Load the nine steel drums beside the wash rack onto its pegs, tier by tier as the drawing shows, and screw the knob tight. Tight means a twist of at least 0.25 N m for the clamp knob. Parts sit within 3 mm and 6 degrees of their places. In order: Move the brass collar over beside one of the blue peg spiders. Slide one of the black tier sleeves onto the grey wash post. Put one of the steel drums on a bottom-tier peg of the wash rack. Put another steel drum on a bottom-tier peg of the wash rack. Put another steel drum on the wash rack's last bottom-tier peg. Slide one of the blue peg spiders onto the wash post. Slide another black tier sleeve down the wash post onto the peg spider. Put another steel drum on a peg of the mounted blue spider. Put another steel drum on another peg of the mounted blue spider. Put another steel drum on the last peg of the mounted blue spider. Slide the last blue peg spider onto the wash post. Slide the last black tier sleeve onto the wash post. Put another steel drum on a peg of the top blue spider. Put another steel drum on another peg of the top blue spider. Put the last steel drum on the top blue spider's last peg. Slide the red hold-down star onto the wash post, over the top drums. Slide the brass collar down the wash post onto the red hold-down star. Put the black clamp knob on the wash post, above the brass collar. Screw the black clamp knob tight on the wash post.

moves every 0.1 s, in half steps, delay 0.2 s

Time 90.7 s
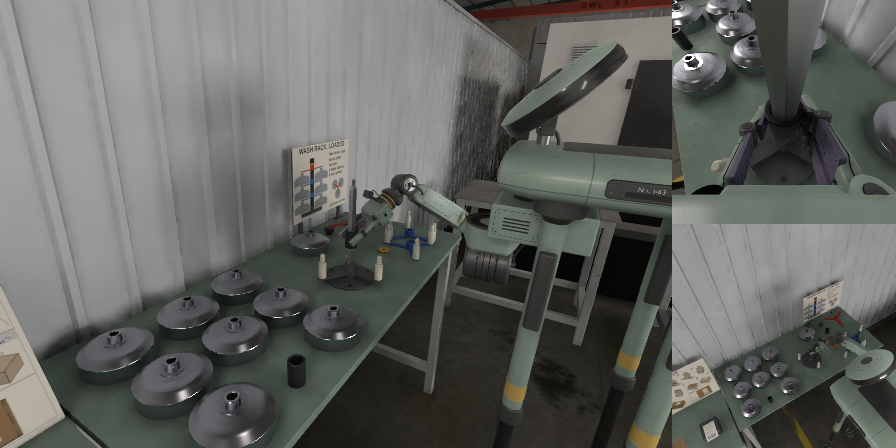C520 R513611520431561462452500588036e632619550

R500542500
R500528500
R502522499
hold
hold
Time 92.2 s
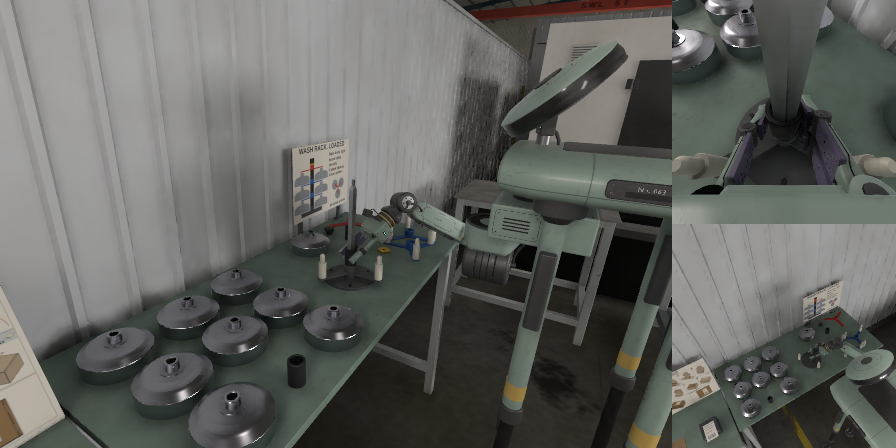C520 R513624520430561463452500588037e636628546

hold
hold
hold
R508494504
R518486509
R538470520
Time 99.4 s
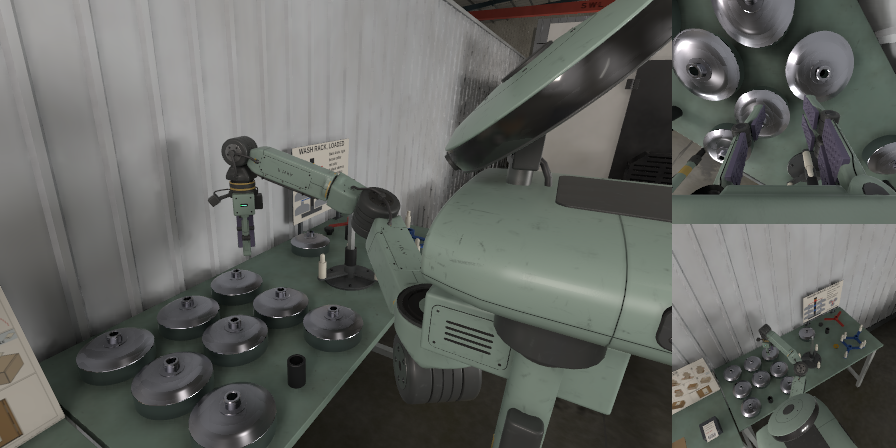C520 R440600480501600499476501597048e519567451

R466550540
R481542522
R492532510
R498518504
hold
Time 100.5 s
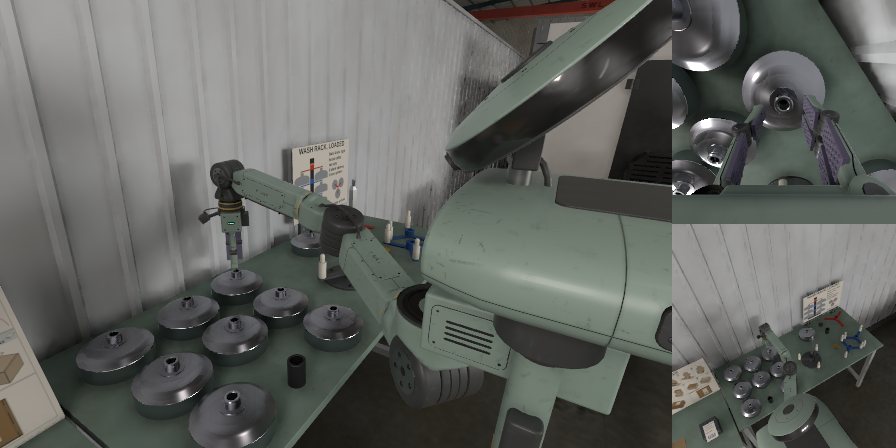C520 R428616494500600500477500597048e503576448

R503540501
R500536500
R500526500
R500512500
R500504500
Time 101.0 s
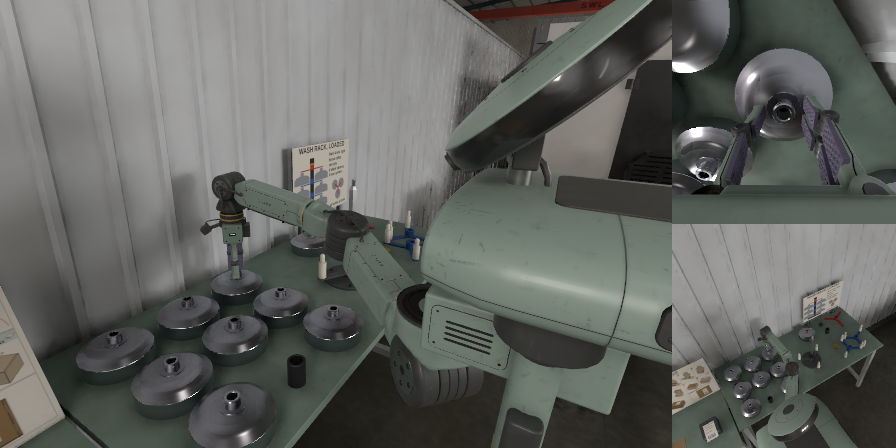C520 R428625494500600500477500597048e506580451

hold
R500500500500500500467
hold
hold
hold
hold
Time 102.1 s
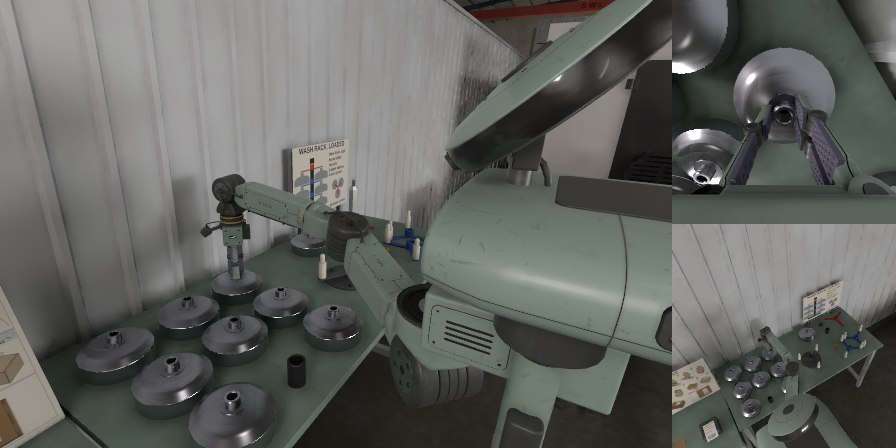C520 R429626494500600500477500597028e506581451

R500500500500466500500
R500500500500462500500
R500500500501470502500
R502496496504484502500
R503492493508494504500
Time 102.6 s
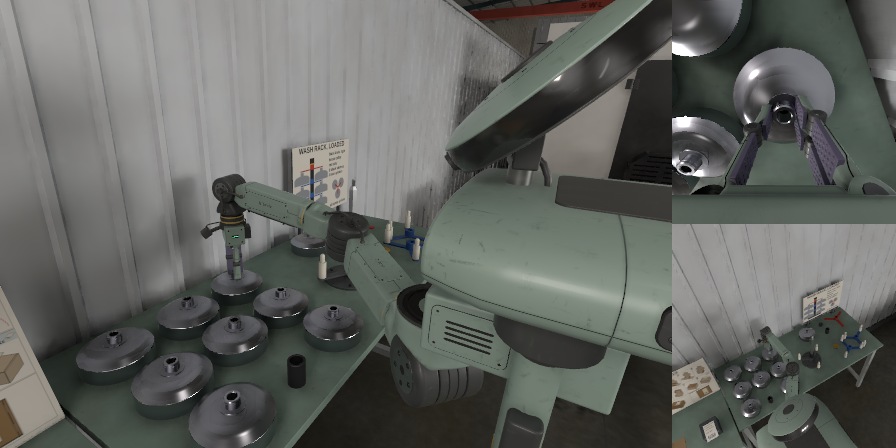C520 R429626494500600500459500591028e507581451

R505486489514498507500
R510480486522500512500
R511476481527500515500
R513476479528500517500
R513476477530500516500
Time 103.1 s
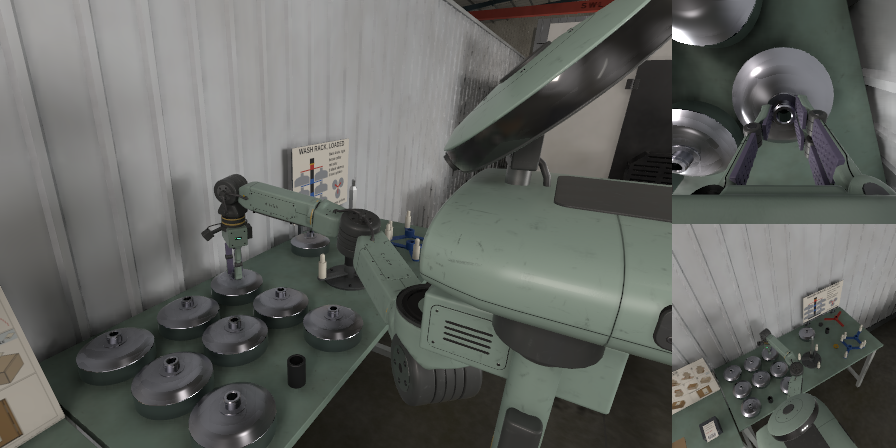C520 R430624492495599510452489587028e516579454

R512478478526500514500
R509480482519500511500
R505472487513500508500
R504462492508500504500
R502456496
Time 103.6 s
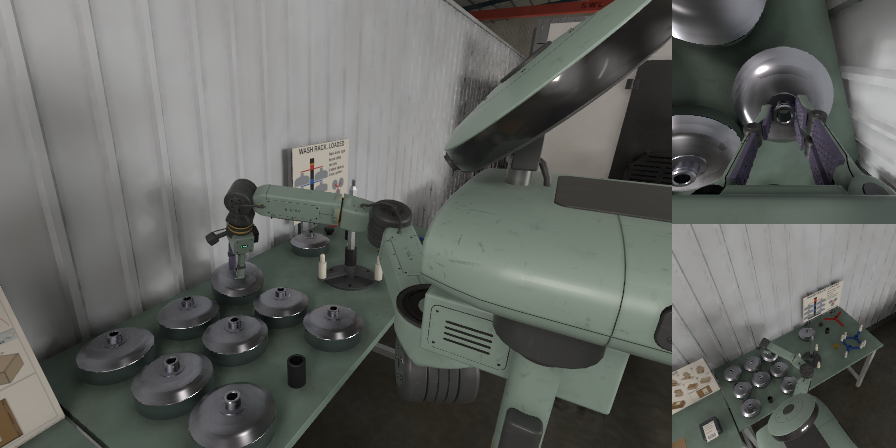C520 R433620487483593532456464582028e532574455

R503458498
R501466497
R501476497504500502500
hold
hold
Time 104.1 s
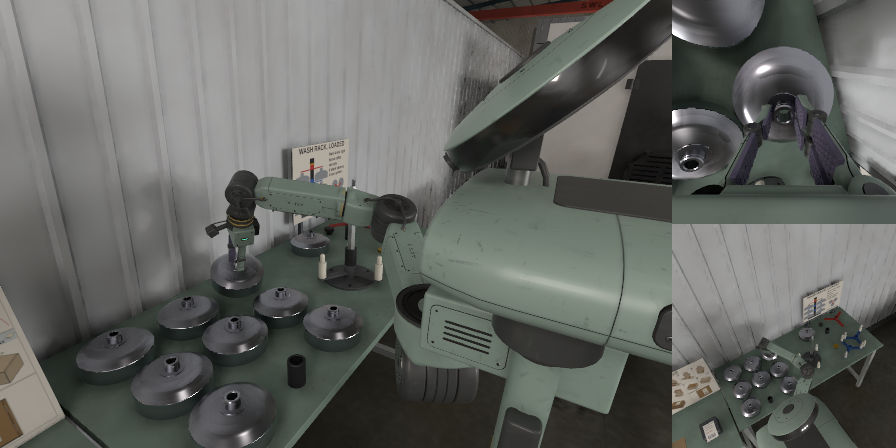C520 R433613486481592534456461581028e533571454

hold
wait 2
R502490499504500502500
R506486498504498502500
R514480500
R529466504501496502500
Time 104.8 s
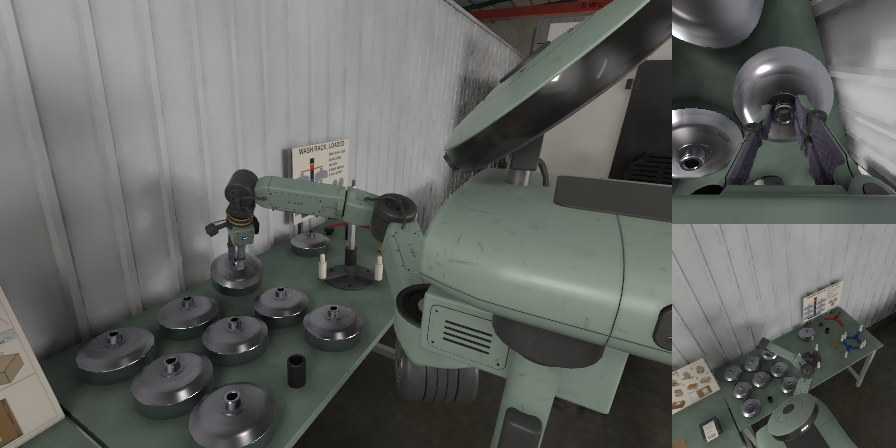C520 R433613486481592535457460581028e533570454

R547450509503494501500
R565436514503492501500
R579430517503490501500e565502497
R590430519503490501500e570518501
R594436521502490503500e575508493
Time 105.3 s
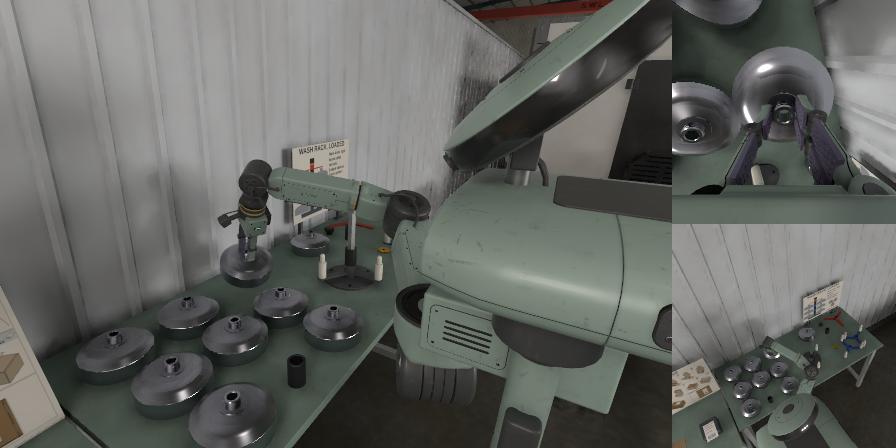C520 R442605488479591535452460578028e542568453

R601444524502488503500
R607456522503488501500
R607474522503490501500
R605496523503490501500
R601514524501490502500e583530476
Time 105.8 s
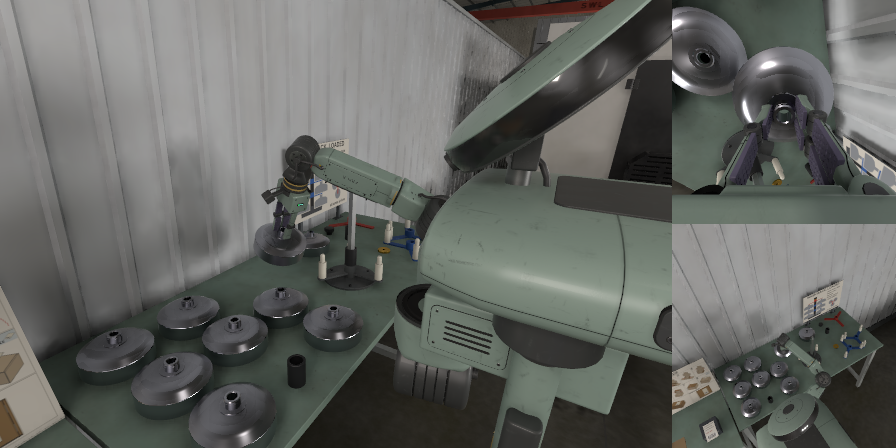C520 R464593494475591533445459573028e563571451

R591524523501490502500e573528475
R572534524501492502500e557532481
R543542521e532530490
R516540516501498502500e513524498
R502528511
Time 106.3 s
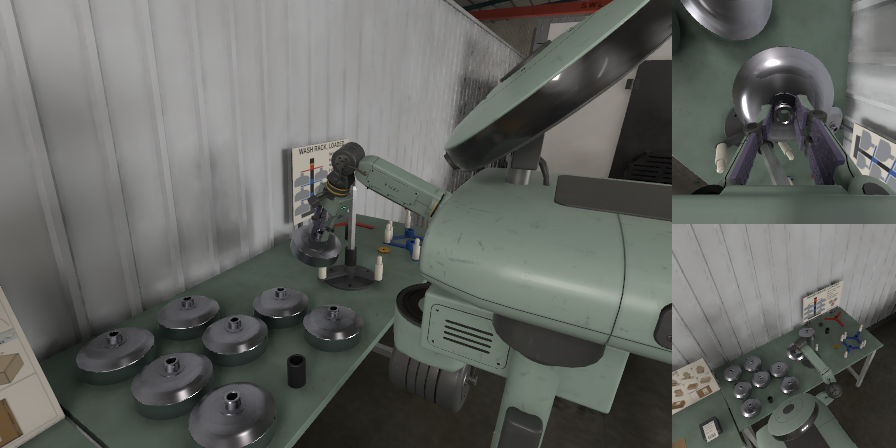C520 R492598501472591531438458566028e583579445

R498510504
R500498500
hold
hold
hold
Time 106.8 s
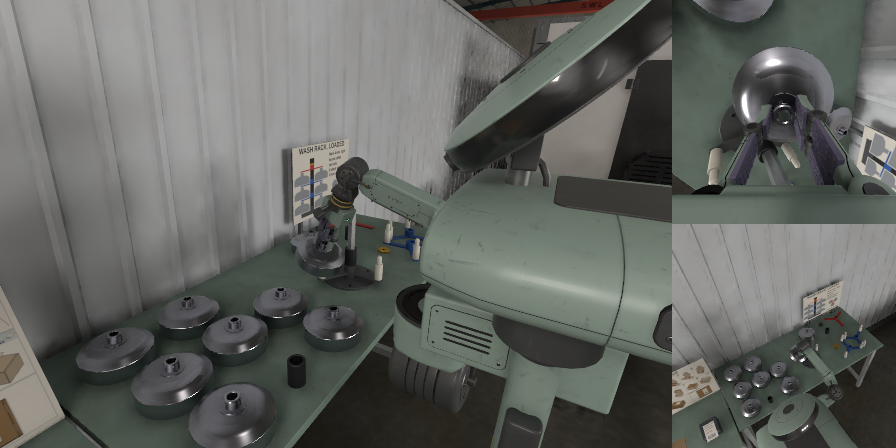C520 R493606504472591530437458566028e584583445

hold
hold
hold
R503488498
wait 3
R502492499500500500500
R501496502499500498500
R501502504497500495500
R502506506494500494500
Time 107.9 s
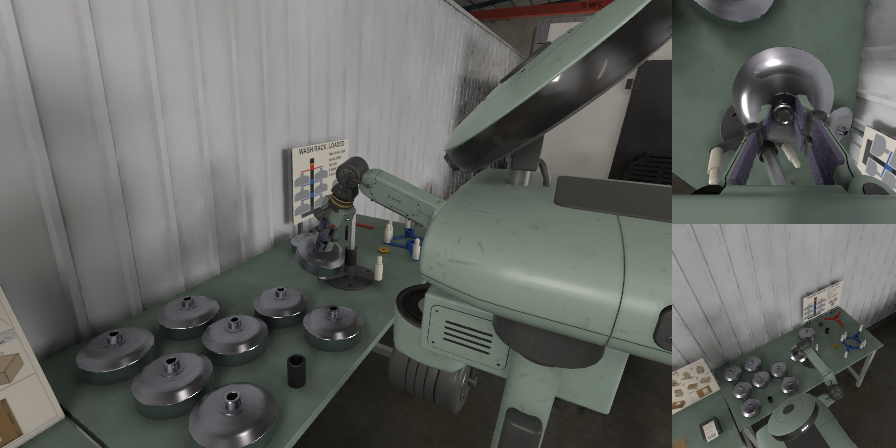C520 R493606505472591530437460566028e584583445

R499508506493500493500
R498508508491500490500
R496504505491500490500
R497500502491502490500
R497498502491502490500
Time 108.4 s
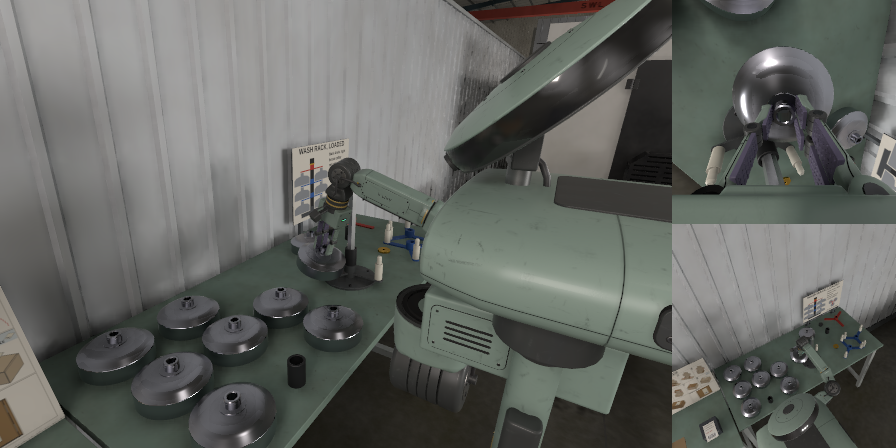C520 R493610507479595523434469569028e578582448

R497496502489500491500
R497498502489500491500
R498500501491500490500
R498504501491500490500
R498506501492500491500
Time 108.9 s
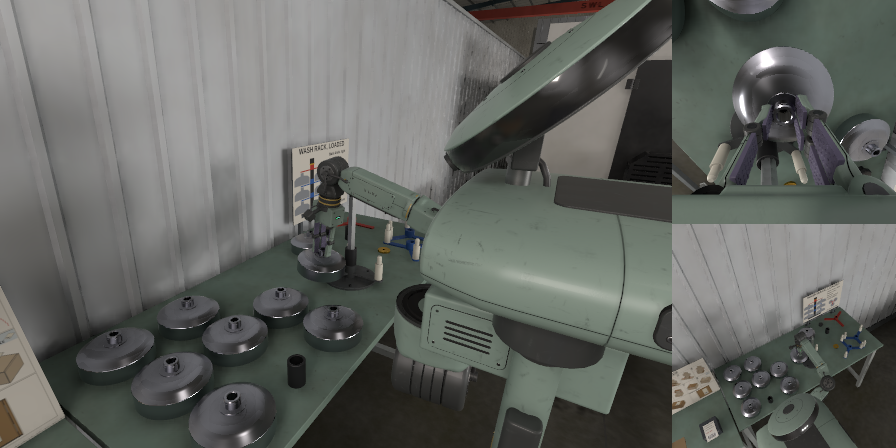C520 R492613508490599511432485572028e569579452

R500508500493500493500
R500506500494500494500
R499504498494500494500
R499498498e485490503
R501496497499500498500e493488500
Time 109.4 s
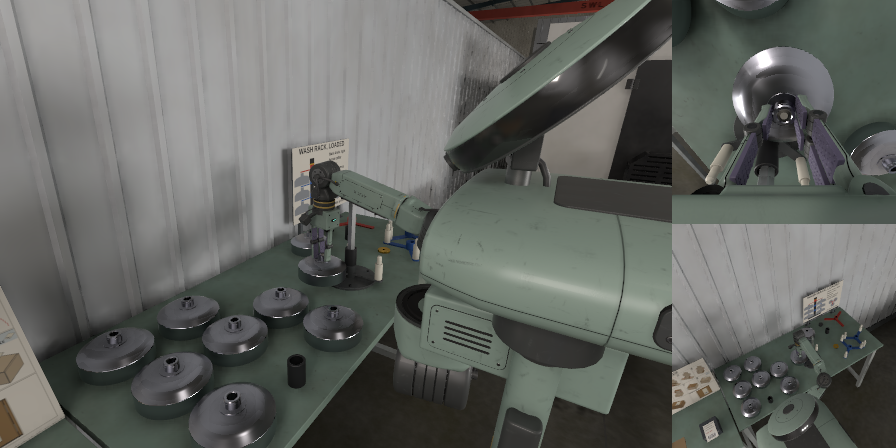C520 R491617509498600503431497572028e562580454

R502496499e497494499
Re497500502
hold
hold
R500490500501500502500
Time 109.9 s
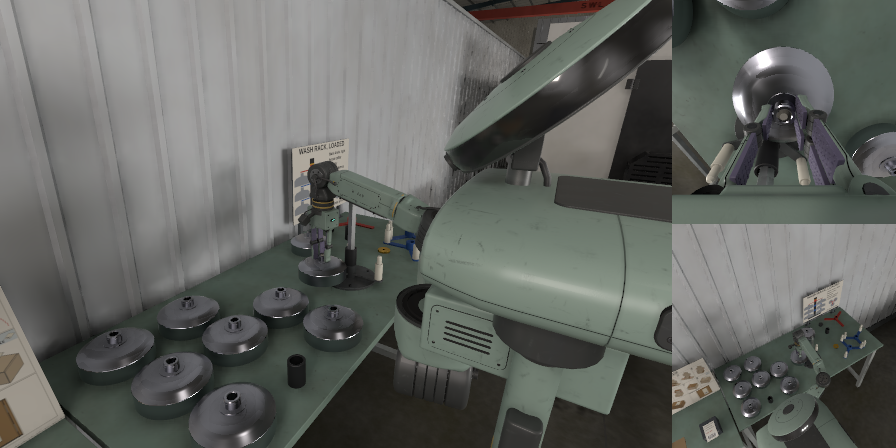C520 R491618509500600502431499573028e561579454

hold
hold
hold
R502490499501500502500
hold
hold
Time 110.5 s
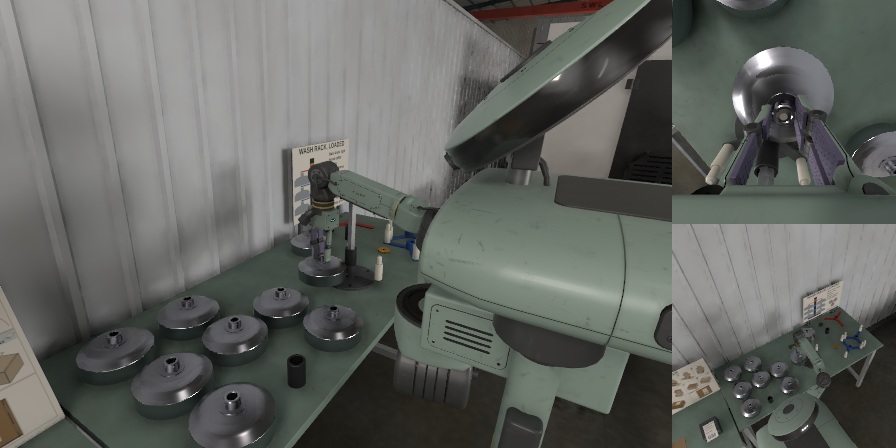C520 R491618509499600502431498573028e561579454

hold
R499490498500500500520
R500498500499500498500
hold
R500508500
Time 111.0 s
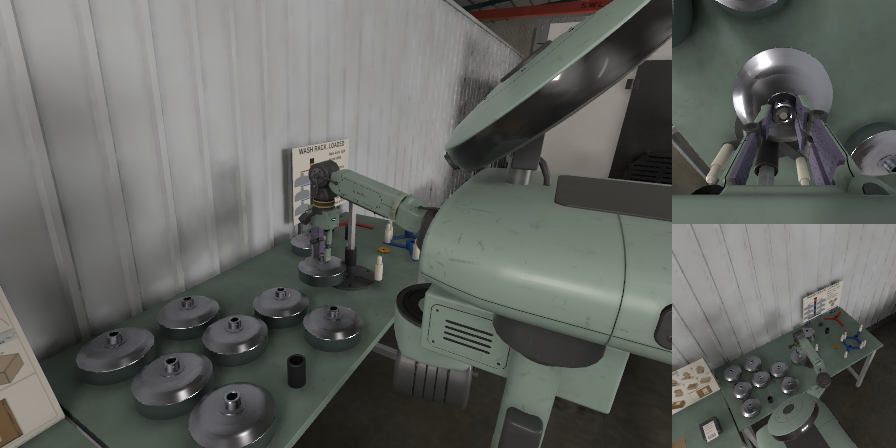C520 R491617509499600502431497573032e561579454

hold
hold
hold
R500494500499500498500
R500484500498500497500
R495468496
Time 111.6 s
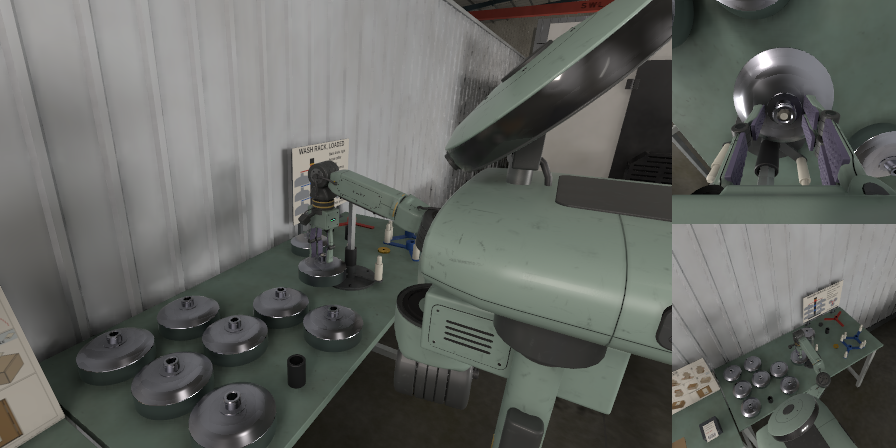C520 R491618509500600502431498573048e561579454

R488454489500504500500
R467460472500510500500
R441480453500516500500
R419496434500520500500
R408500425500524500500
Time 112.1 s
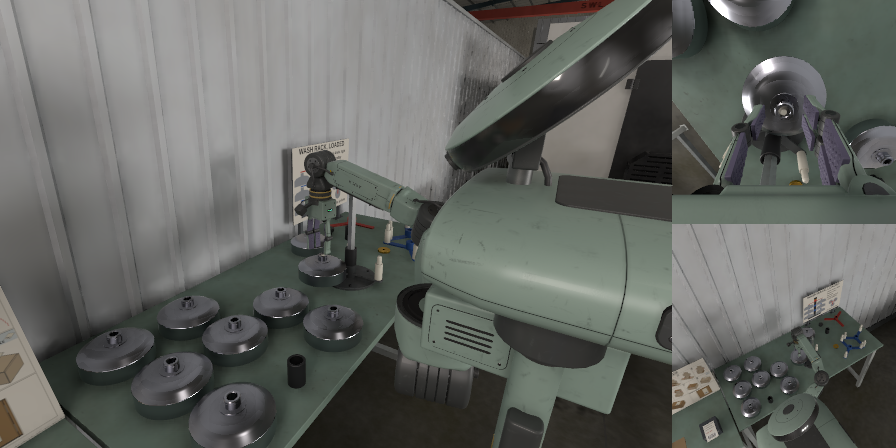C520 R488609506501600501434500575048e557574454

R406502421498526501500
R404502418498528501500
R401502417498528501500
R401502417500528500500
R403502421500526500500
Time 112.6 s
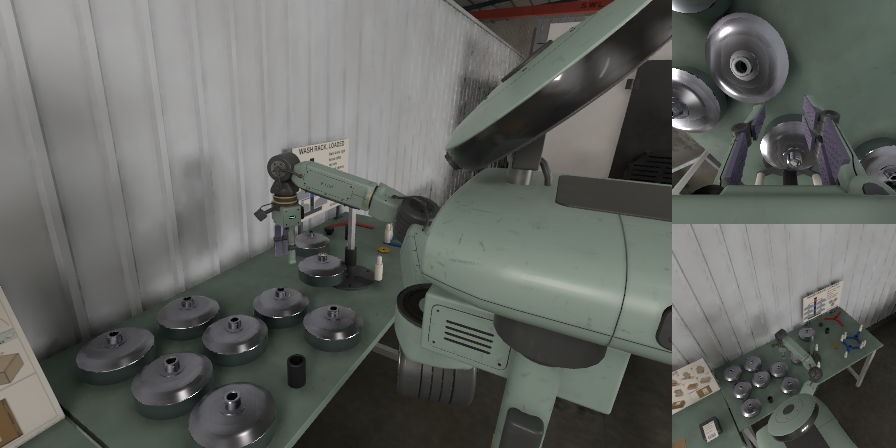C520 R464609486501600501452500588048e545571454

R403502421499526503500
R402502419499526503500
R402502416500528500500
R401502417500528500500
R403502421499526503500
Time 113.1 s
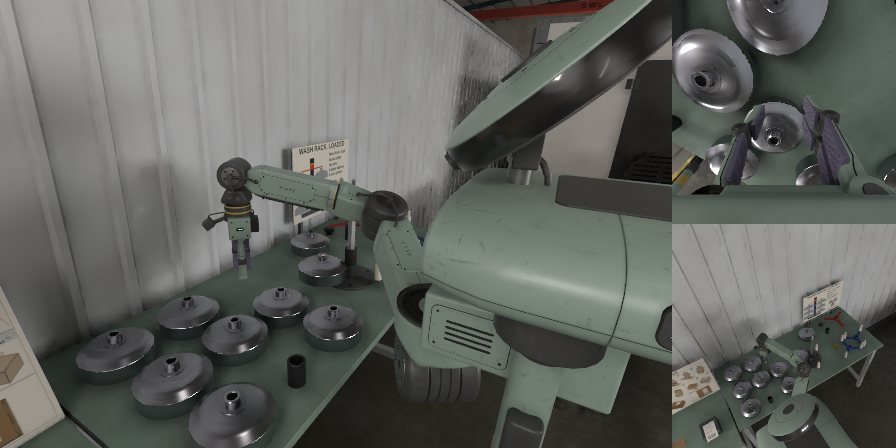C520 R441610467501600500473500596048e525569452

R401502417499526503500
R402502419501528502500
R401502417501528502500
R401502417501526502500
R403502421501526502500
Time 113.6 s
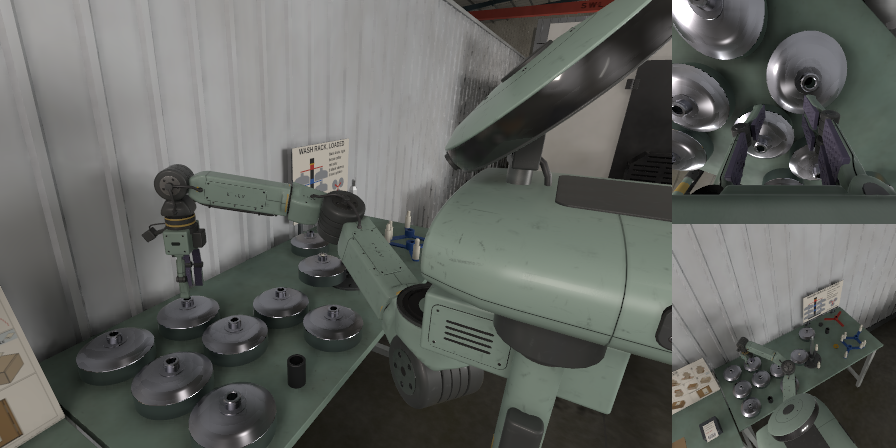C520 R412610442501600500500500600048e500567443

R404502422501526502500
R419508434499522503500
R441520453499516503500
R465528473501510502500
R484532487
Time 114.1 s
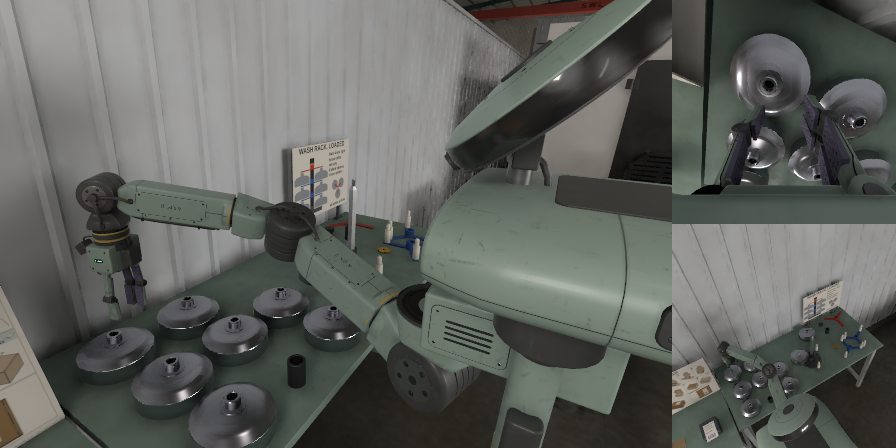C520 R387611421501600500523500597048e475569424

R495524496
hold
hold
hold
hold
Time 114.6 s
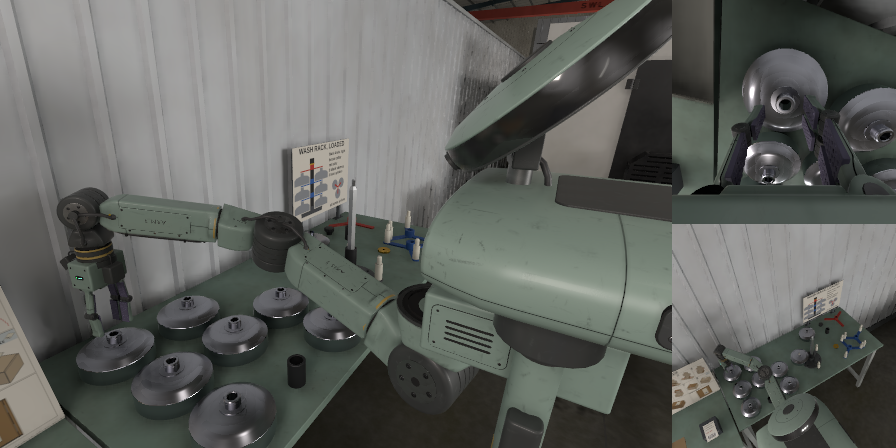C520 R382617417501600500528500596048e471572421

hold
hold
hold
R498502501
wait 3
R501508502500502500500
R501518502
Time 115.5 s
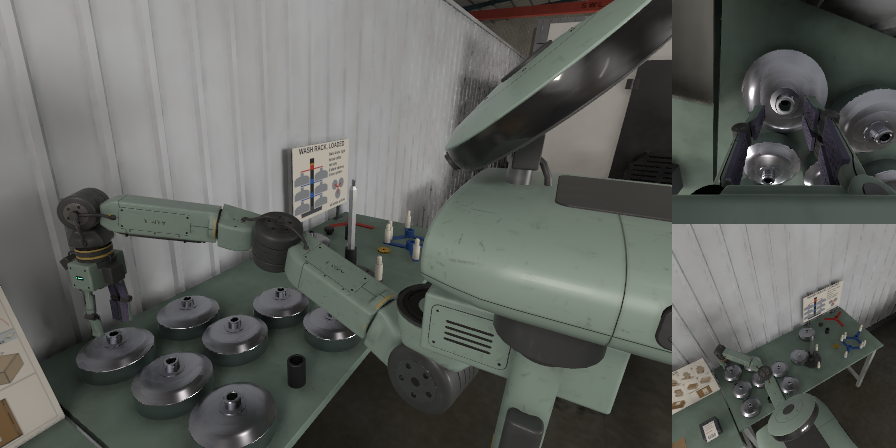C520 R382617418500600500528500596048e471573421

R501530502
R499534503
R499532503498500501500
R500524500
R500512500
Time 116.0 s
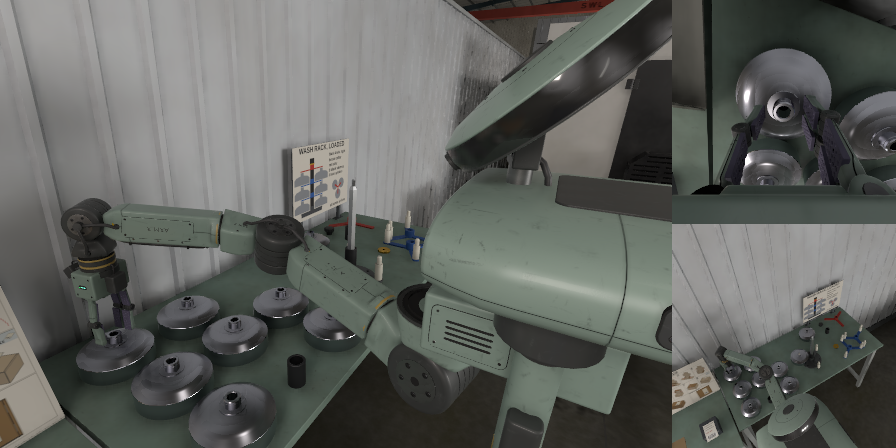C520 R382624418500600500529500596048e471575423

hold
hold
R500500500500500500467
hold
hold
hold
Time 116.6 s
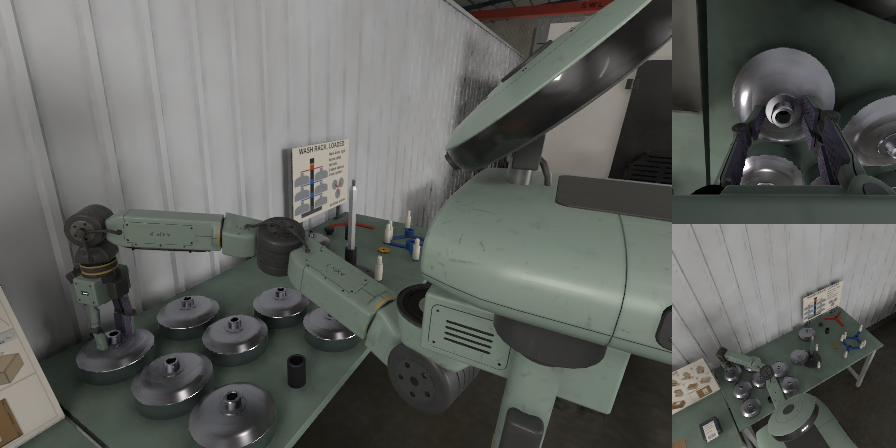C520 R382626418500600500529500596046e472576424

hold
hold
hold
hold
R500502500500494500500
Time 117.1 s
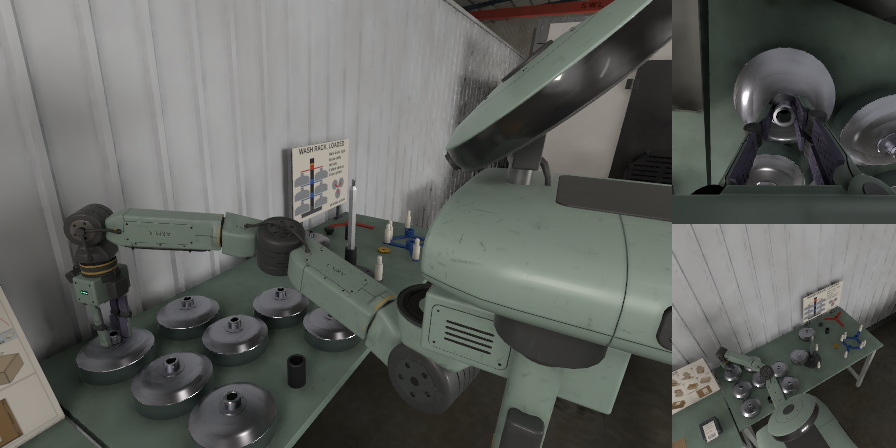C520 R382626418500600500528500596028e472576424

R501502502500480500500
R501502502500466500500
R500502500500462500500
R499502498503470501500
R499500498504482499500
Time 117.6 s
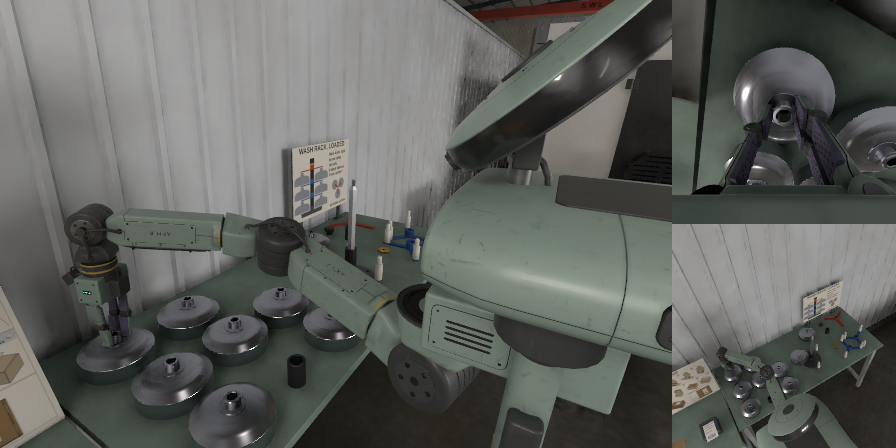C520 R382626418500600500514500599028e472576424

R498496494509492499500
R499490488516498499500
R499482481526500499500
R499478474535500498500
R500476471538500499500
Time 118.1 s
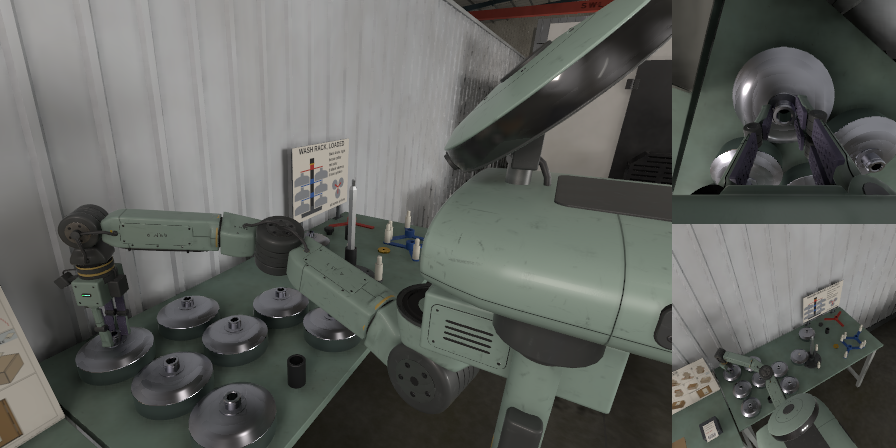C520 R382625417500600506503494600028e471575423

R500478471536500500500
R499480474532500500500
R500482478524500500500
R499478484517500500500
R499468491510500500500
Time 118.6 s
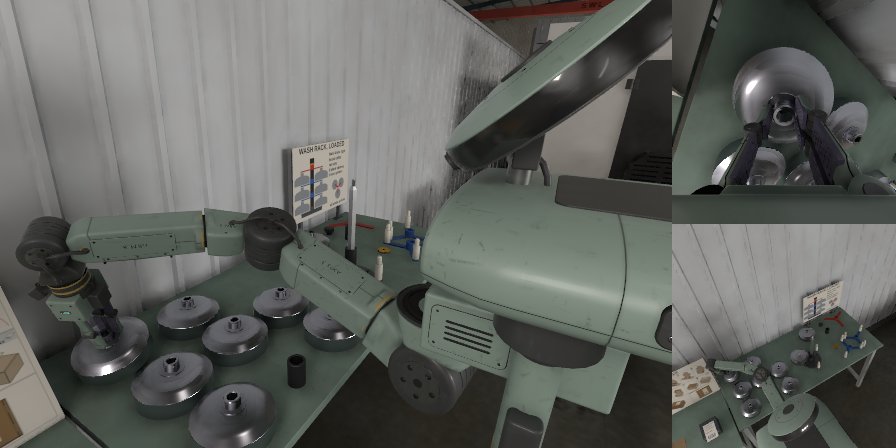C520 R382621411501594535503465594028e468569415

R499458496
R502456499
R504458495503500501500
R502470496
hold
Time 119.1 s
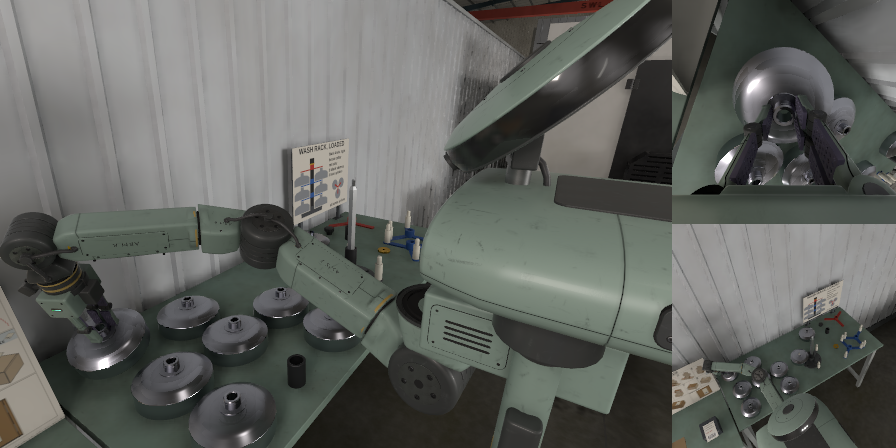C520 R382615409501592539503461592028e467566412

hold
hold
R502490499504500499500
hold
hold
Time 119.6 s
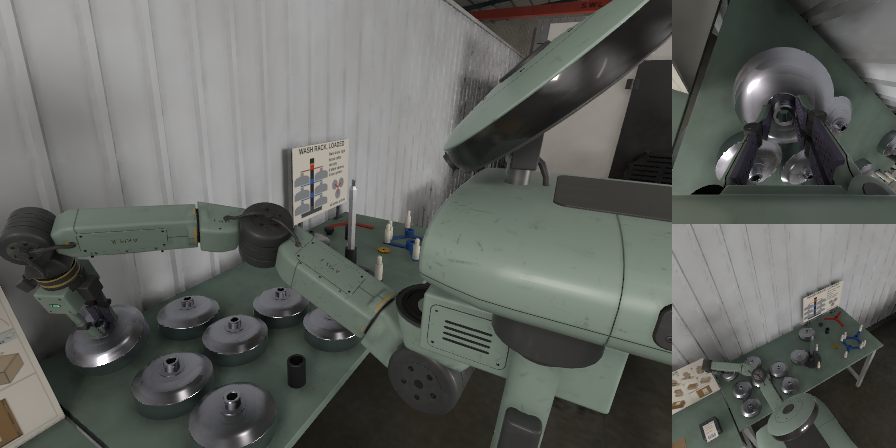C520 R382613409502592540503460592028e467565411

hold
hold
R503486498
hold
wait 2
R511484498
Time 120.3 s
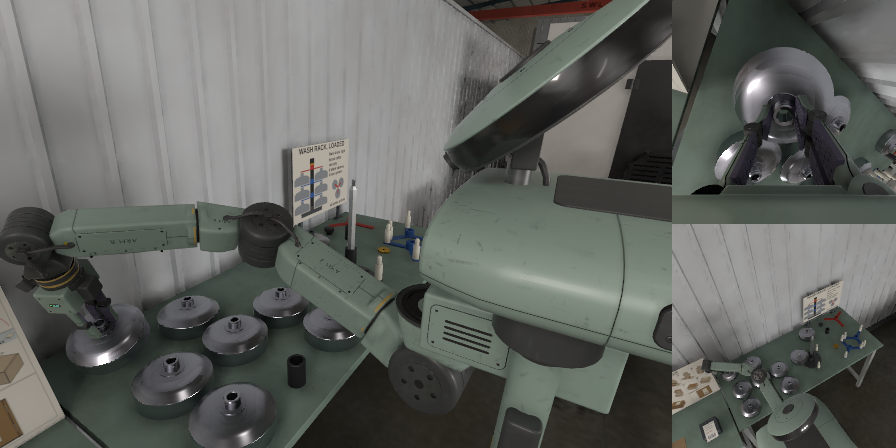C520 R382613409502591540503460591028e467565410

R523476499
R543464500503502501500
R562454502
R578450508503504501500
R591448513502506499500e566474555
R598452521502506499500e569484560
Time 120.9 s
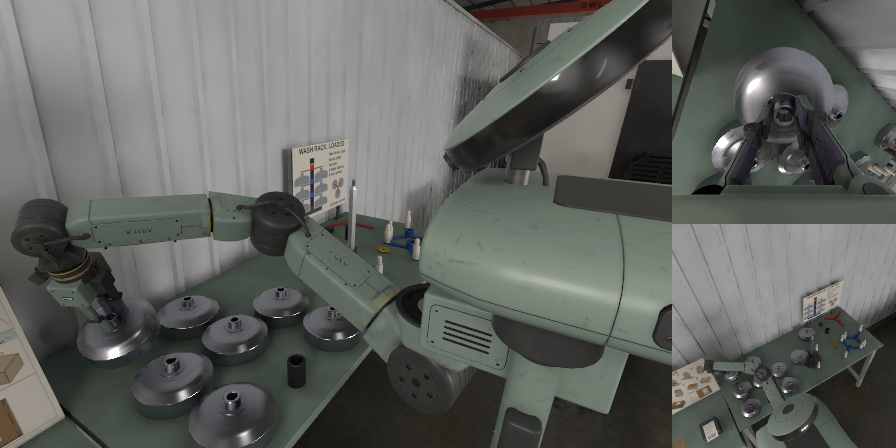C520 R390608409502591541504459591028e474560416

R598458528502504499500
R600466534502504499500e578494558
R600470537502506499500
R598480545501506497500
R596484549501506497500
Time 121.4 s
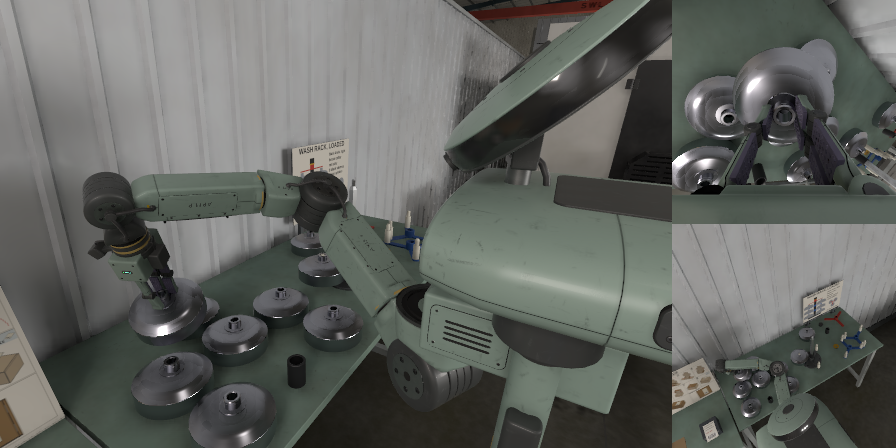C520 R415599416502591541507459591028e493554432

R594488550502504499500
R593490553502504499500
R593490553502506499500
R595490554502506499500
R593492553502504499500e595520523
